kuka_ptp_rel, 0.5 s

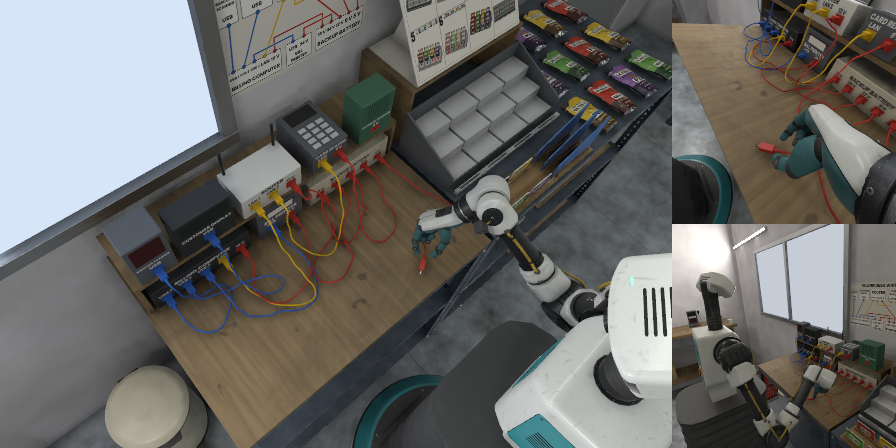R joints 9 21 123 55 -94 -2, 407 -170 872, -21 31 -93, 83 56 0, 13, tips 15 27 124, 15 67 126, 6 43 74, -10 40 66, -22 39 60. Torso joints 332. Base. Camera 162 412 1967, 35 -36 -86, -66 -75 5

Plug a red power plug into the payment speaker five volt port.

PTP_REL {A1 -2.30, A2 -3.66, A3 -0.04, A4 -3.64, A5 0.26, A6 -2.62}
GRIP(12.9)
